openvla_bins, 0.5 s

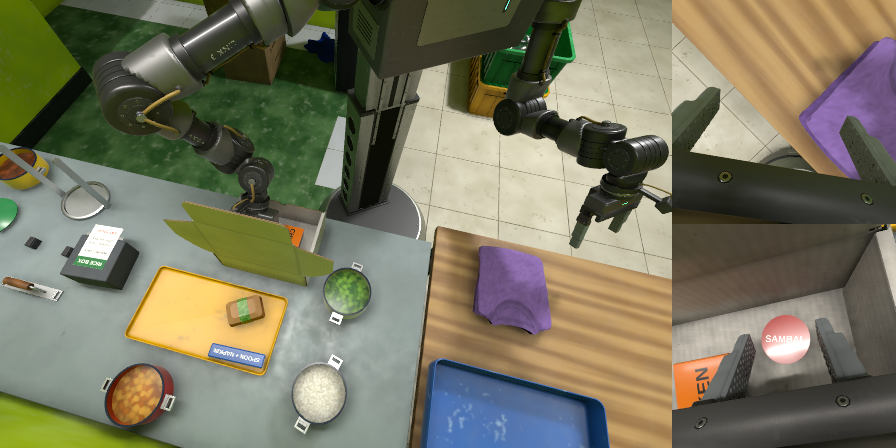R -220 66 864, -16 87 47, -97 -23 9, 56. L 621 25 777, 13 77 62, -93 30 -19, 110. Base. Camera 850, 3 -46 -89

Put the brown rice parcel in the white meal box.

117 95 75 132 122 120 130 128 128 128 128 128 128 255 128 128 128
